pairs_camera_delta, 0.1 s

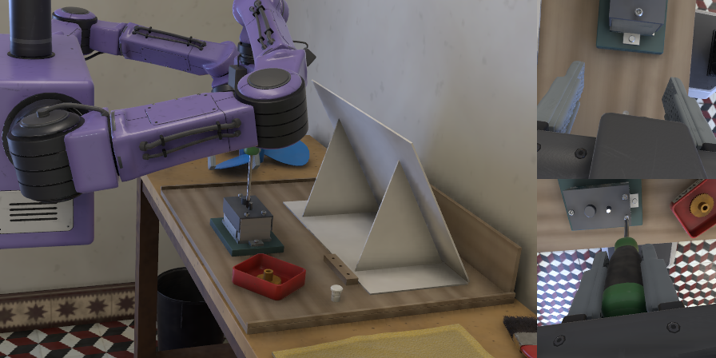R -27 -85 1497, -7 94 34, 42 34 -84, 30. L -68 -33 1702, 9 97 -24, -97 2 -26, 78. Base. Camera 1486, 7 -94 -34

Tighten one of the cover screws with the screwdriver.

R: position x=-1 y=+1 z=+1 rotation rx=+2.4 ry=-33.3 rz=-12.0 grip=-30 | L: position x=+0 y=+0 z=+0 | base forward=+0 left=+0 turn_left=+0.0
